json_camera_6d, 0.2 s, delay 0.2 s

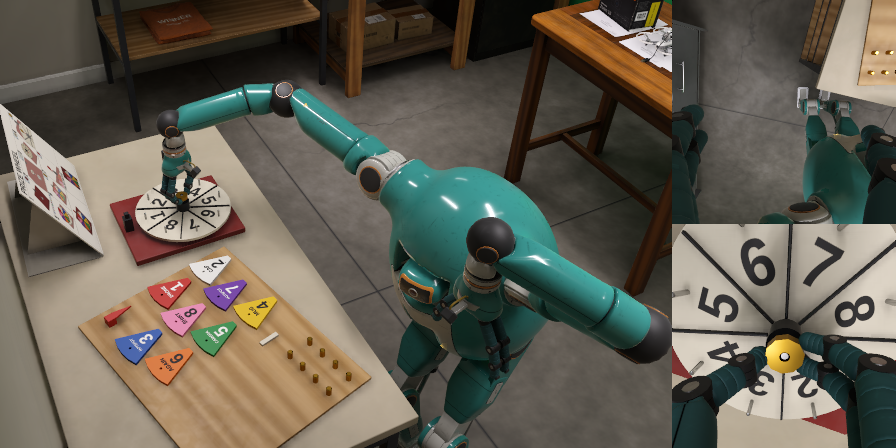R -422 -81 2084, -3 73 68, -56 56 -61, 22, tips 0 -20 146, 12 20 146, -12 17 146. L 226 200 1310, -3 74 67, -62 -54 57, 126, tips 0 75 145, 12 -74 147, -12 -74 147. Base. Camera 1426, 3 -75 -67
{"right": {"position": [-0.422, -0.081, 2.084], "rotation": [0.827, 0.400, -0.395, -0.561, 0.555, -0.614], "gripper": 0.022, "thumb": [0.000, -0.020, 0.146], "index": [0.012, 0.020, 0.146], "middle": [-0.012, 0.017, 0.146]}, "left": {"position": [0.226, 0.200, 1.310], "rotation": [-0.786, 0.396, -0.475, -0.618, -0.538, 0.573], "gripper": 0.126, "thumb": [0.000, 0.075, 0.145], "index": [0.012, -0.074, 0.147], "middle": [-0.012, -0.074, 0.147]}, "base": [0.000, 0.000, 0.000]}

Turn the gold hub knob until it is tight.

{"right": {"position": [-0.422, -0.079, 2.082], "rotation": [0.047, 0.682, -0.730, -0.998, 0.006, -0.059], "gripper": 0.007, "thumb": [0.000, -0.008, 0.141], "index": [0.012, 0.014, 0.144], "middle": [-0.012, 0.011, 0.144]}, "left": {"position": [0.226, 0.200, 1.310], "rotation": [-0.786, 0.396, -0.475, -0.618, -0.539, 0.573], "gripper": 0.126, "thumb": [0.000, 0.075, 0.145], "index": [0.012, -0.074, 0.147], "middle": [-0.012, -0.074, 0.147]}, "base": [0.000, 0.000, 0.000]}
